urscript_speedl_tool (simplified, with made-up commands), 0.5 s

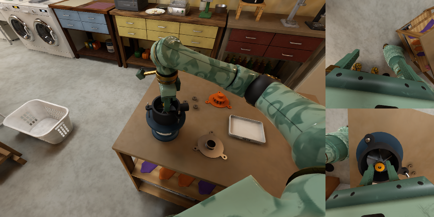R 13 399 379, 0 100 0, -12 0 99, 35. L -508 217 92, 0 100 0, 92 0 39, 110. Base. Head -23 48. Camera 574, 0 74 67, 100 0 0

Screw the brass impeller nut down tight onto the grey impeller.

right: speedl(in_tool([0.001, 0.000, 0.000, 0.00, 0.00, -0.02]), a=5)
right: rq_move(228)
left: speedl(in_tool([0.000, 0.000, 0.000, 0.00, 0.00, 0.00]), a=5)
left: rq_move(0)
set_base([0.000, 0.000, 0.000])
set_head([0.00, 0.00])
